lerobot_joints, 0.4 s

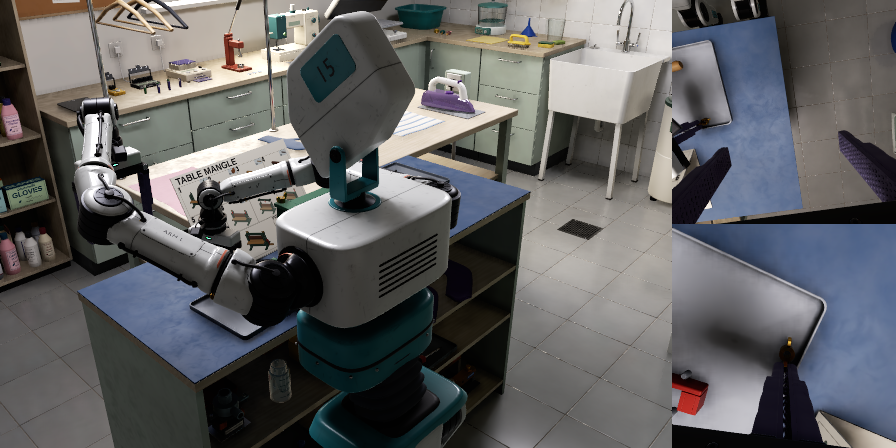R joints 95 -1 -106 57 -77 79 -53, 541 18 28, 0 0 -100, 95 32 0, 3. L joints 118 33 -96 64 108 -109 33, 538 257 289, 0 0 -100, 0 100 0, 128. Torso joints 396. Base. Camera -725 835 922, 64 -63 -44, -71 -71 -2
{"right_j1.pos": 94.6, "right_j2.pos": -1.0, "right_j3.pos": -106.0, "right_j4.pos": 56.8, "right_j5.pos": -77.1, "right_j6.pos": 78.9, "right_j7.pos": -53.0, "right_grip.pos": 2, "left_j1.pos": 118.2, "left_j2.pos": 33.0, "left_j3.pos": -96.0, "left_j4.pos": 64.0, "left_j5.pos": 107.5, "left_j6.pos": -108.6, "left_j7.pos": 32.7, "left_grip.pos": 100, "t1.pos": 395.5, "forward.pos": 0.0, "left.pos": 0.0, "turn_left.pos": 0.0}

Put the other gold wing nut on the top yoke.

{"right_j1.pos": 97.2, "right_j2.pos": -0.1, "right_j3.pos": -104.7, "right_j4.pos": 58.1, "right_j5.pos": -75.9, "right_j6.pos": 81.3, "right_j7.pos": -52.4, "right_grip.pos": 0, "left_j1.pos": 118.2, "left_j2.pos": 33.1, "left_j3.pos": -96.0, "left_j4.pos": 64.2, "left_j5.pos": 107.5, "left_j6.pos": -108.6, "left_j7.pos": 32.9, "left_grip.pos": 100, "t1.pos": 395.6, "forward.pos": 0.0, "left.pos": 0.0, "turn_left.pos": 0.0}
